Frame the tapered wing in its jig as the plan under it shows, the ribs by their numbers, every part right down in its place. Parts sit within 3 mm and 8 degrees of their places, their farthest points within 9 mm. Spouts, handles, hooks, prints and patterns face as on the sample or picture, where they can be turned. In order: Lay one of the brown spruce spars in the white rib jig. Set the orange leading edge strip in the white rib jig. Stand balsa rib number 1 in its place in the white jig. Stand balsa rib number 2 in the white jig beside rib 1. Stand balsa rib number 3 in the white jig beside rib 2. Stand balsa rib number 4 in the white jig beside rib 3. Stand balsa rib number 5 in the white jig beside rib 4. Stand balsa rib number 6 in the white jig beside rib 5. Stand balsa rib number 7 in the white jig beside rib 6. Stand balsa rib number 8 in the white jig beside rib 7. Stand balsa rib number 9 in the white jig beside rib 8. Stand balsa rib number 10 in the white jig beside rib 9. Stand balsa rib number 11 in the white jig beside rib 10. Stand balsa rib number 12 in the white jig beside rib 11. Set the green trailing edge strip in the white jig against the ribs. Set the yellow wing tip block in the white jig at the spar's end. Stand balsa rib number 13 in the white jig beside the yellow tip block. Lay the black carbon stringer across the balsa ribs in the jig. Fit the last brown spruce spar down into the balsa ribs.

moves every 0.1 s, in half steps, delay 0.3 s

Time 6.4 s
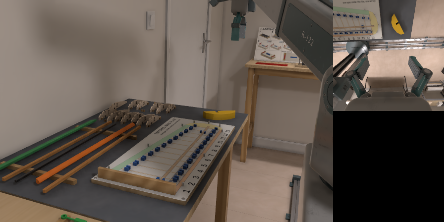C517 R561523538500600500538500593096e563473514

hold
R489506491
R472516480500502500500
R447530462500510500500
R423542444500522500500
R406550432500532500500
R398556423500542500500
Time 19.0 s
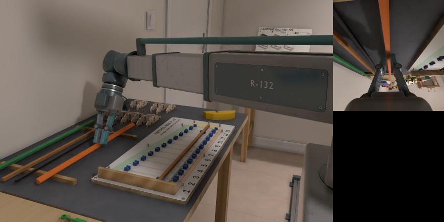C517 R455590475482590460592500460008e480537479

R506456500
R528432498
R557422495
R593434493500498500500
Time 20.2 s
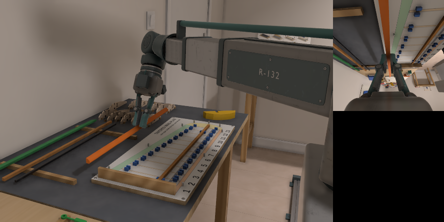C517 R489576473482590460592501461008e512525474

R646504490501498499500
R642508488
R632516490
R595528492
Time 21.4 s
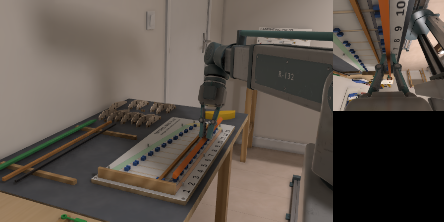C517 R530582470483590459593500462008e546530469

R499534499
R499536496
R500532497
R500526497
R503518497
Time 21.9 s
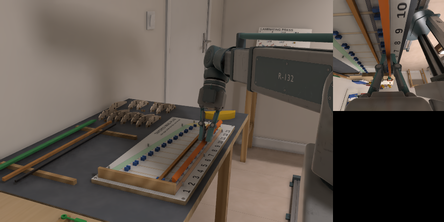C517 R530586470483590459592500462008e546534469

R504512499500500500510
hold
hold
R500500500
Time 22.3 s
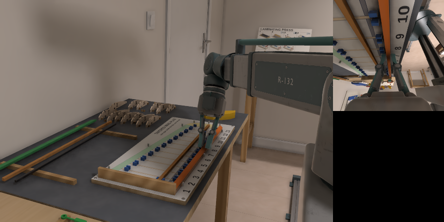C517 R530590469483590459592500462008e546537469

hold
hold
R500478500500500500492
R496458504
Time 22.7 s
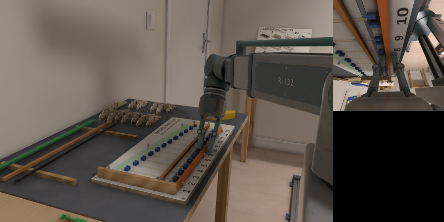C517 R530590469483590459592500462018e547537469

R476440526501500499500
R451438550504500499500
R427452577506500497500
R414470592509500497500
R405486600510500496500
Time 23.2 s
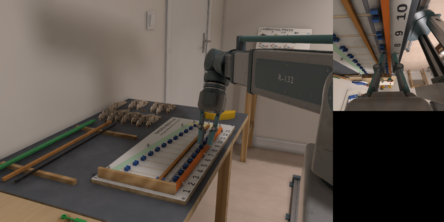C517 R529584471483590460592500462010e544530471

R403496604510500496500
R399498606511500495500
R401500607513500496500
R399500606513500496500
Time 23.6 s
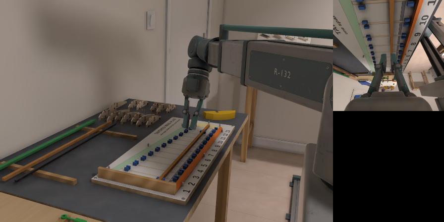C517 R515579485485592464592500462010e530526484

R402500606511502497500
R401500604511502497500
R402500606511502497500
R401500604511500495500
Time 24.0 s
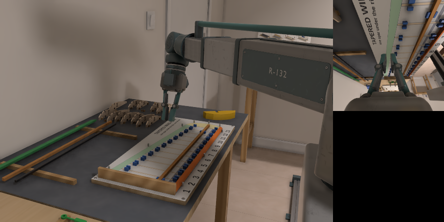C517 R500579502488594469592500462010e515525498

R399502606511500495500
R399502606511500495500
R399502606513500496500
R402500606511500497500
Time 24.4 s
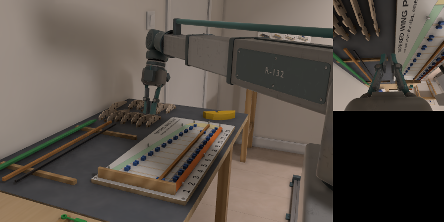C517 R484579519490596475592500461010e499524512

R402502606511500497500
R405508603
R411516595
R435528568
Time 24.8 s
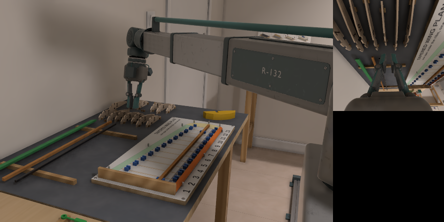C517 R468579535492598481592500461010e483524526

R464536538
R486530514
R497518503503502500500
hold
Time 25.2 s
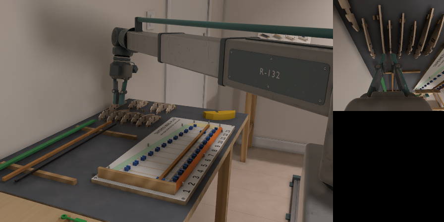C517 R455582549493598483592500461010e471527538

R500502500
R500500500500500500500
hold
R499500499
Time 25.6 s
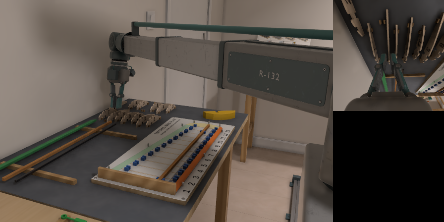C517 R454585550493598484592500461010e471529538

R495500486
R491500473
R488500464
R486500466
R491500476
hold
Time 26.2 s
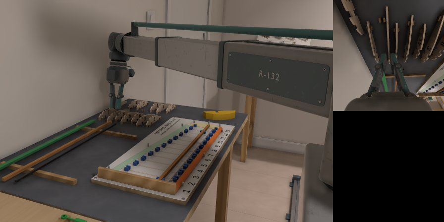C517 R454585548493598484592500461010e470529535

R497500494
hold
hold
hold
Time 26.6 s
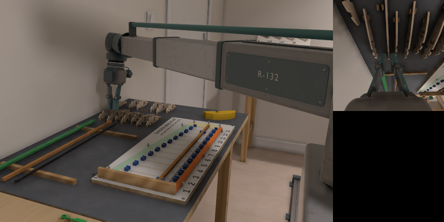C517 R452585544493598484592500461010e469529532

R505504511497500500500
R509508524496500501500
R512520530494500503500
R511530528
R508532520496500501500
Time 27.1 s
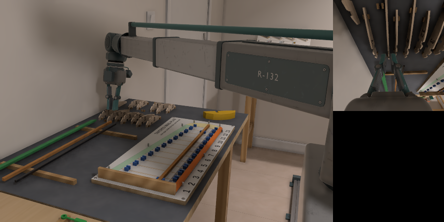C517 R452585545493598483592500461010e470529533

R504530510
hold
hold
hold
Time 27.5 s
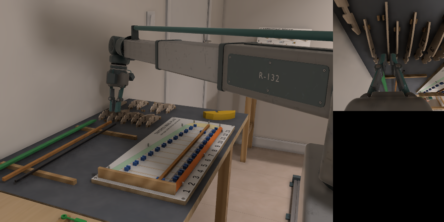C517 R454590549492598481592500461010e471533538

R500502500500500500490
hold
hold
hold
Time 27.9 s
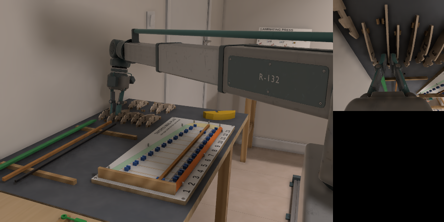C517 R454591549492598480592500461010e471534538

hold
hold
R500496500
R500476500
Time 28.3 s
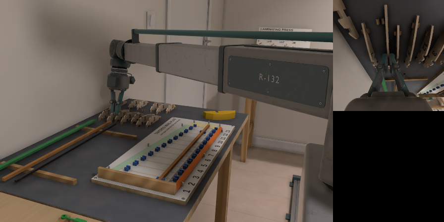C517 R454591549492598480592500461003e471535538

R501454496
R507432476500496500500
R516422448500490500500
R527436416500478500500
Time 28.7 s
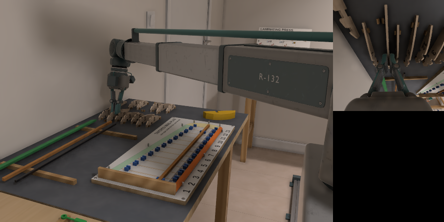C517 R454589549492598480592500461003e471532538

R534458392500466500500
R540480378500458500500
R540492375500452500500
R540498372500450500500
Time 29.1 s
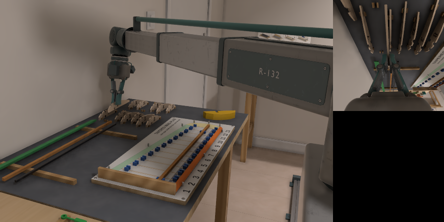C517 R457578538494598480595500470003e474523528

R539500373500448500500
R540500375500448500500
R540500375499448499500
R540500375499448499500
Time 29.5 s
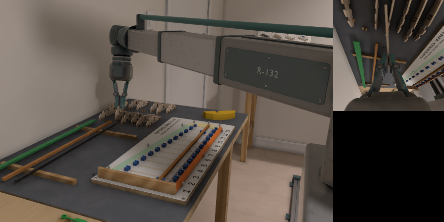C517 R464577518499598480600500496003e478522509

R540500375499448499500
R540500375500450500500
R540500375500450500500
R540500375500450500500
